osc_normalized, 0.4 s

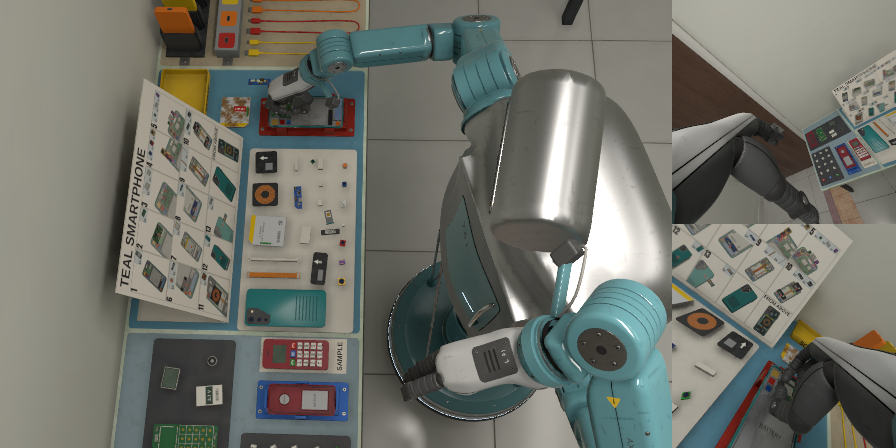R 361 -478 875, 3 12 -99, 95 -30 0, 1, tips 18 35 106, 18 57 108, 7 45 65. L 256 198 1483, 0 0 -100, -100 0 0, 96, tips 15 12 123, 21 -106 124, 4 -106 125. Base. Camera 387 268 2296, -4 -32 -95, -97 24 -4

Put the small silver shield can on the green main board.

[0.047, -0.258, -0.088, 0.003, -0.003, -0.032, 1.00, 0.000, 0.000, 0.000, 0.000, 0.000, 0.000, 0.000, 0.000, 0.000, 0.000, 0.000, 0.000, 0.000, 0.000, 0.000, -1.00, 0.000, 0.000, 0.000, 0.000, 0.000, 0.000, 0.000, 0.000, 0.000, 0.000, 0.000, 0.000]
